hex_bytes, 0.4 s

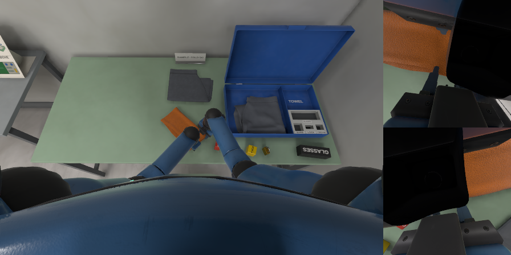R 73 928 377, -13 99 1, -69 -9 72, 40. L -1 927 311, 0 99 13, 69 9 -72, 40. Base. Head 0 66. Camera 967, 0 91 41, 100 0 0

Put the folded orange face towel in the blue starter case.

7F97D288180080080092580480687580080080091F800800800800800
